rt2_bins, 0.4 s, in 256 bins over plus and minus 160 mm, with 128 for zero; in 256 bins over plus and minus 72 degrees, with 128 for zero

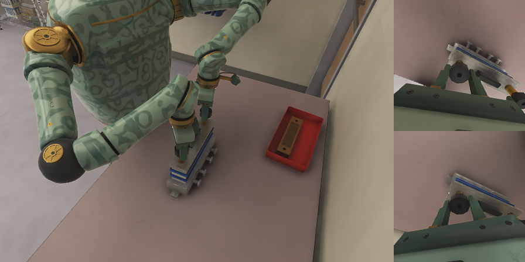R 403 -130 180, 0 1 -100, -78 63 0, 42. L 359 52 180, 0 0 -100, 47 -88 0, 42. Base. Camera 705 -496 752, -40 57 -72, 79 61 5

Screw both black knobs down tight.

0 127 128 128 128 128 43 180 128 127 128 128 128 43 180 128 128 128
